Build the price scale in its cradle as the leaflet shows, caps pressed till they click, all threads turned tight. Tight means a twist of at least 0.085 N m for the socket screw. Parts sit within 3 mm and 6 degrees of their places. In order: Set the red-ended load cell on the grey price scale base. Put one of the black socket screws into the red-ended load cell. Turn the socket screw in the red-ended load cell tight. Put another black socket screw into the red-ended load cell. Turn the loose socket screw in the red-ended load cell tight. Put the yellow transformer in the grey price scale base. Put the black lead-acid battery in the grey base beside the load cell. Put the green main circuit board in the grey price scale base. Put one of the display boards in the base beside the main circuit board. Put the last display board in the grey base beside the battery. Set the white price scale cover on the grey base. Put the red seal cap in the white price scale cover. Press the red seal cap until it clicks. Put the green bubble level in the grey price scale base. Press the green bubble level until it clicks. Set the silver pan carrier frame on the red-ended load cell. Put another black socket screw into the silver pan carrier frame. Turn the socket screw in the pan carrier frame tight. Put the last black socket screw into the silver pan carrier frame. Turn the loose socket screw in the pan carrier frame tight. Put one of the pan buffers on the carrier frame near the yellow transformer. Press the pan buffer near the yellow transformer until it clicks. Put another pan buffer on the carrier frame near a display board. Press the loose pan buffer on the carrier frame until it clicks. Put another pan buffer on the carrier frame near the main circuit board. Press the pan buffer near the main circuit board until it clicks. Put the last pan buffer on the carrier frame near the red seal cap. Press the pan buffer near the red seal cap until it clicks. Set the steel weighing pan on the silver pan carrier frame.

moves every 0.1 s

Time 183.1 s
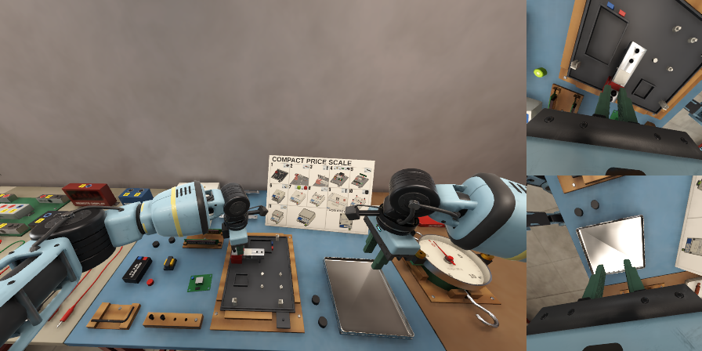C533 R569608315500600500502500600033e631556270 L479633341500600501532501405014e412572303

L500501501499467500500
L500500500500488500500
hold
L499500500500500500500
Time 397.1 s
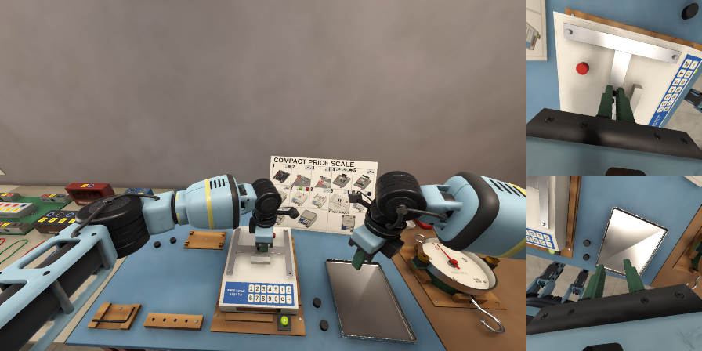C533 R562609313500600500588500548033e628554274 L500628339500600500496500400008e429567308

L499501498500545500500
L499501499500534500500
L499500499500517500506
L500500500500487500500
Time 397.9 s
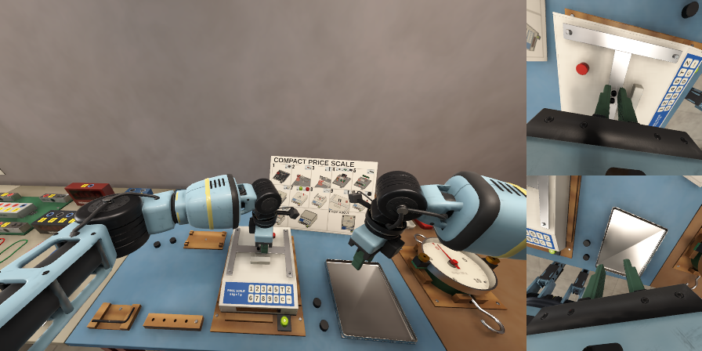C533 R562609313500600500588500548033e628554274 L500628339500600500504500400014e429567308

L499500502500451500500e501502499
L499500502500463500500
L500499501500483500493
L501501499499513500500
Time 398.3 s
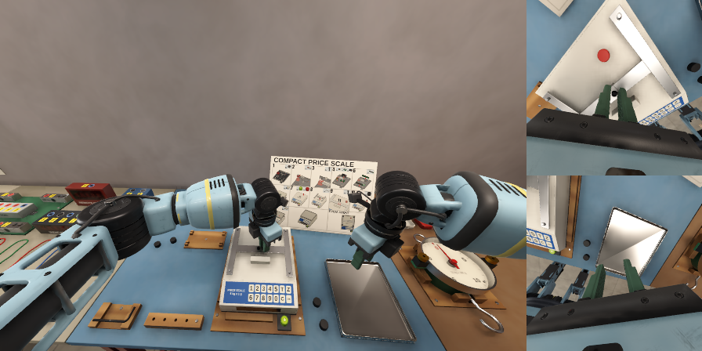C533 R562609313500600500588500548033e628554275 L499628340500600500554500416012e430568308

L501500498500538500500
L500500498500550500500
L500500498500553500500e499494502
L500500498500553500497
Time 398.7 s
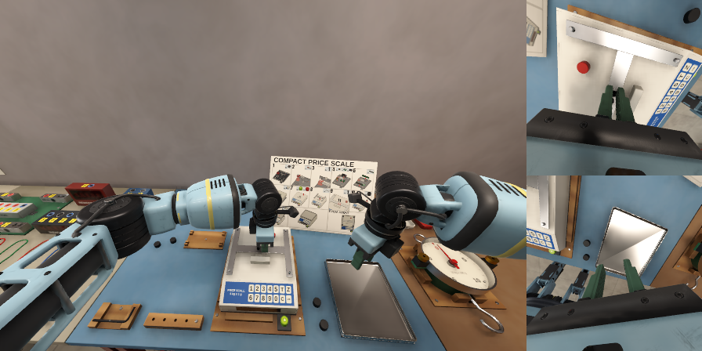C533 R562609313500600500588500548033e628554274 L500628339500600500491500400008e430567308

L499500498500549499500
L499500498500536499500
L499500499500518500506
L500500500500488500500
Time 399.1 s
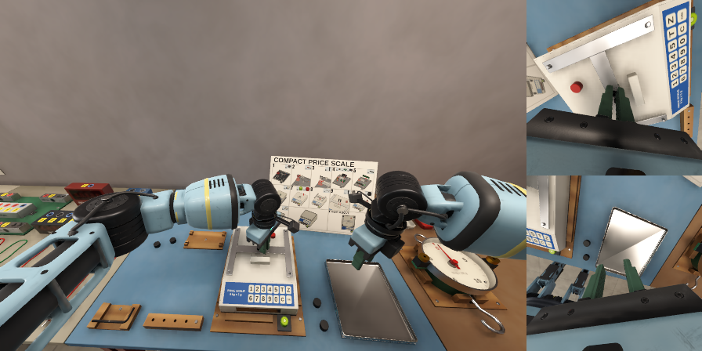C533 R562609313500600500588500548033e628554274 L499628338500600500442500419013e429566308

L501500502500461500500e502500500
L501500503500449501500
L501500503500448501500
L500501502500448500500
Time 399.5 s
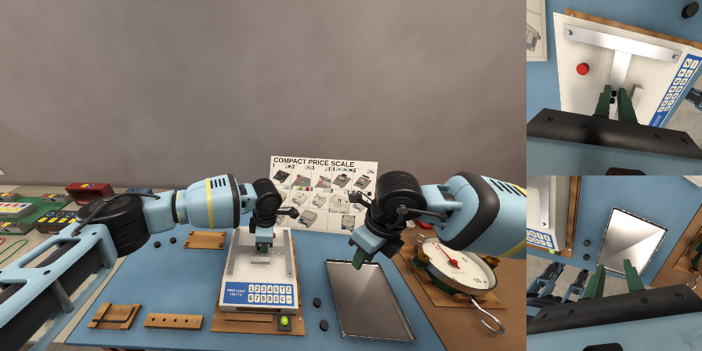C533 R562609313500600500588500548033e628554274 L500628339499600500504500400014e430567308

L499500502500451500500e499502499
L499500501500463500500
L500500501500482500493
L500501499500513500500
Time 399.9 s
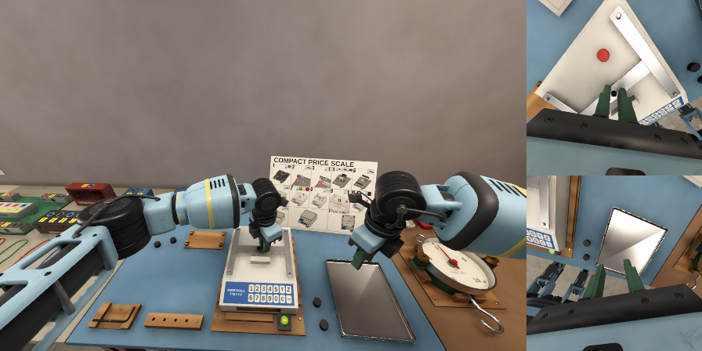C533 R562609313500600500588500548033e628554275 L499628340500600500554500416014e430568308

L501500498500539500500
L500500498500550500500
L500500498500552500500e499494501
L500500498500552500497
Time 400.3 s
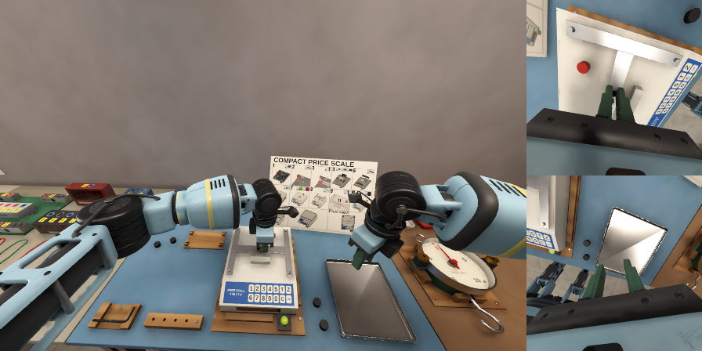C533 R562609313500600500588500548033e628554275 L500628339500600500491500400008e430567308

L499500498500549500500
L499500498500536499500
L499500499500517500506
L500500500500487500500
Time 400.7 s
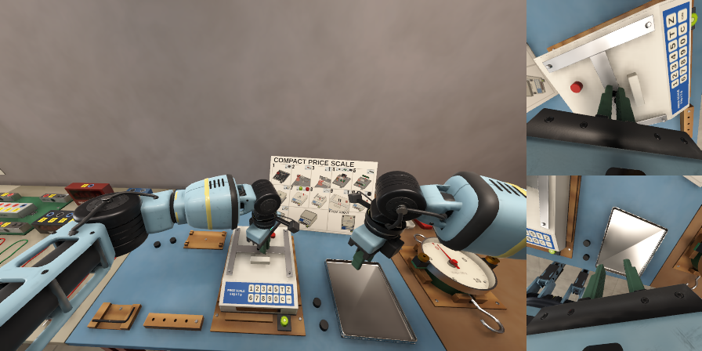C533 R562609313500600500588500548033e628554274 L499628338500600500442500418014e429566308

L501500502500465500500e502500500
L501500502500472500500
L501500501500489500500
hold
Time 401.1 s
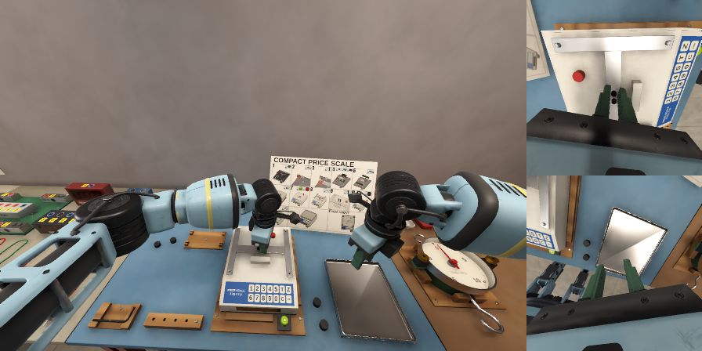C533 R562609313500600500588500548033e628554274 L500628339500600501473501404014e429566308

hold
L500499501500479500500
L500499502500457500500
L499500502500449500500
